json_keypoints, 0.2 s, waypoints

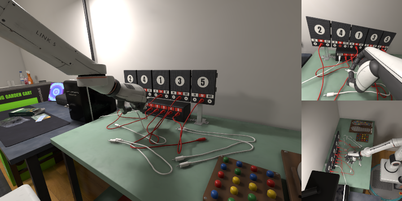R 592 74 865, 34 34 -88, 89 -41 18, 0, tips 25 52 155, 26 78 157, 9 64 89, -14 61 80, -31 59 72. Base. Camera 125 -385 1097, 77 58 -28, 59 -81 -6
{"arm": {"points": [551.8, 34.2, 970.9, 583.3, 78.6, 863.5, 601.2, 70.3, 867.2], "thumb": [25.1, 52.3, 154.8], "index": [26.1, 77.7, 156.8], "middle": [9.4, 63.8, 88.8], "ring": [-14.2, 60.7, 79.7], "little": [-31.0, 59.2, 72.4]}, "base": [0.0, 0.0, 0.000]}

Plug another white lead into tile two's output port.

{"arm": {"points": [563.3, 17.8, 980.5, 608.2, 48.3, 873.0, 623.3, 35.9, 877.7], "thumb": [26.0, 60.8, 151.1], "index": [27.3, 69.7, 152.7], "middle": [9.4, 63.2, 89.5], "ring": [-14.9, 60.9, 79.8], "little": [-30.4, 59.2, 72.4]}, "base": [0.2, 0.0, 0.000]}
